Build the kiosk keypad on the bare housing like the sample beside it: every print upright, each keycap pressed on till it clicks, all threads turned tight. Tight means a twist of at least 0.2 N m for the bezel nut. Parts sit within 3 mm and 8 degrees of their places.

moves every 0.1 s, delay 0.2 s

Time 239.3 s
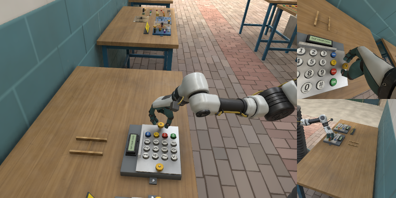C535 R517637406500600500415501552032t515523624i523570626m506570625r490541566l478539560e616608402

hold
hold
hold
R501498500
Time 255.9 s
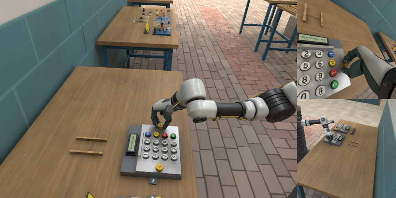C535 R517640406500600500427500569014t513531624i525559625m506561625r490543556l478542551e614607397

R501498500500520500500
R501498500500519500500
R502497500500518500500t513534484i498484493
R502497500500512500500
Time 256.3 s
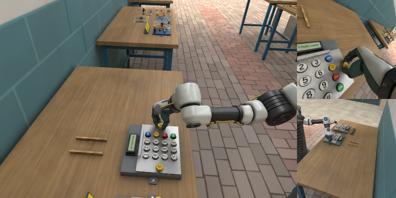C535 R517640406500600500448500586015t512531624i523559625m506561625r490543556l478542551e610605391

hold
Rt515533485i496484493m499483492
hold
Rt512526490i497488495m500487494
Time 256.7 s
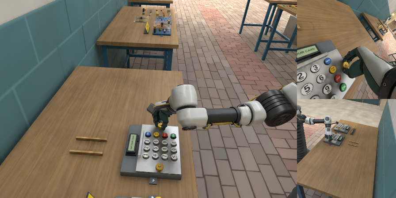C535 R517640406500600500457500590014t512531624i524559625m506562625r490543556l478542551e608603389

R502497501500499500500t504509498i500496499m501495499
R502497501500496500500t500499500i501501500m501501500
R501498500500492500500t500497500i500503500m500503500
R501498500500490500500t500496500i500505500m500505500
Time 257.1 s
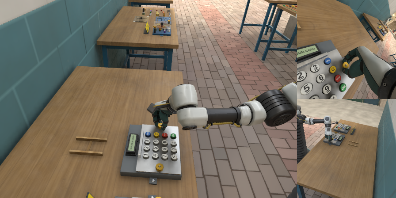C535 R517640406500600500454500589017t511529624i525560625m506562625r490543556l478542551e609604390

R501498499500489500500t502487500i501516500m500515500r500498504l501498502
R502497499500489500500t503487500i499515500m500511500r500499503l501497503
R502492499500492500500t503493500i499509500r500498507l500499504
R501485499500497500500r500500504l500499503
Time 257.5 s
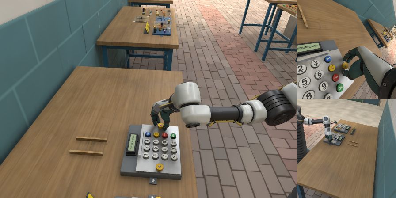C535 R517640406500600500441500581042t513518624i525574625m506575625r490541559l479540553e611606393

R501475499t501501500r500500504
R502468500r500500502l501500502
R503461502r500500502l501500502
R505458506r500500502
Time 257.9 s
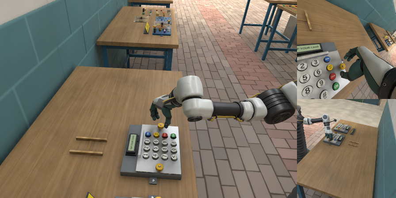C535 R517632406500600500439500579044t515517624i524576625m506576625r490541564l478539556e610604394

R508460512l500500502
R511466517r500499501
R513479519
R512488517l500500501
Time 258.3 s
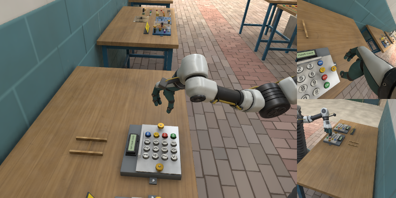C535 R519616411500600500439500579044t515517624i524576625m506576625r490541566l479539559e608601400

R508494510
R504497503
hold
hold
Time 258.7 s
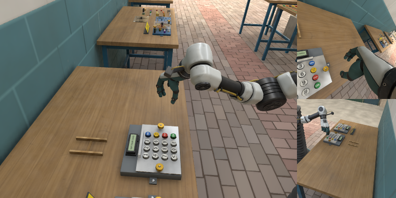C535 R522614416500600500439500579044t515517624i524576625m506576625r490540566l478539560e609601406

hold
hold
hold
hold
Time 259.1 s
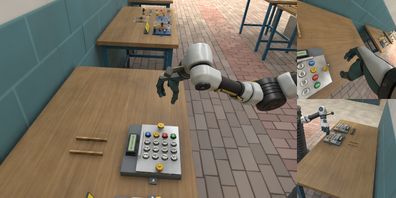C535 R522614416500600500439500579044t515517624i524576625m506576625r490540566l478539560e609601406

hold
hold
hold
hold
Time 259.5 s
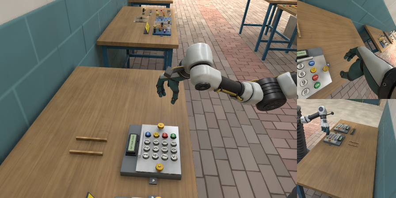C535 R522614416500600500439500579044t515517624i524576625m506576625r490540566l478539560e609601406

hold
hold
hold
hold
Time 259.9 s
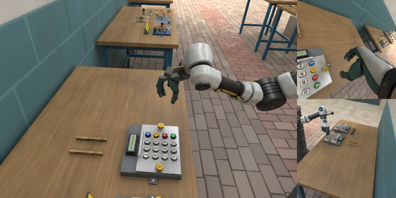C535 R522614416500600500439500579044t515517624i524576625m506576625r490540566l478539560e609601406

done
